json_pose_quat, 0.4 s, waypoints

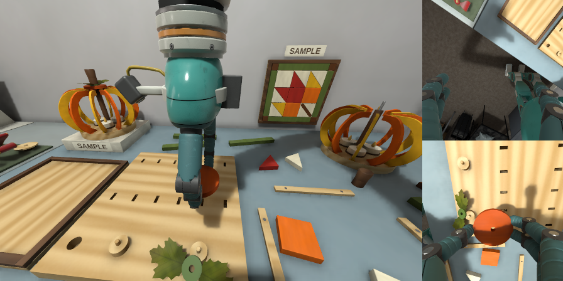R 336 -88 94, 1 1 -100, 87 -48 0, 51, tips 0 -36 145, 12 32 147, -12 32 147. L 299 371 316, 0 0 -100, 0 -100 0, 126, tips 0 75 145, 12 -74 147, -12 -74 147. Base. Head -25 29. Camera 190 -39 235, 79 -37 -48, -43 -90 0
{"right": {"position": [0.336, -0.088, 0.094], "rotation": [0.002, -0.862, -0.508, -0.005], "gripper": 0.051, "thumb": [0.000, -0.036, 0.145], "index": [0.012, 0.032, 0.147], "middle": [-0.012, 0.032, 0.147]}, "left": {"position": [0.299, 0.371, 0.316], "rotation": [0.001, 1.000, 0.001, 0.002], "gripper": 0.126, "thumb": [0.000, 0.075, 0.145], "index": [0.012, -0.074, 0.147], "middle": [-0.012, -0.074, 0.147]}, "base": [0.000, 0.000, 0.000], "head": [-0.441, 0.499]}

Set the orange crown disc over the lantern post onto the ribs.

{"right": {"position": [0.330, -0.230, 0.122], "rotation": [0.000, -0.858, -0.514, -0.001], "gripper": 0.036, "thumb": [0.000, -0.024, 0.143], "index": [0.012, 0.024, 0.145], "middle": [-0.012, 0.024, 0.145]}}
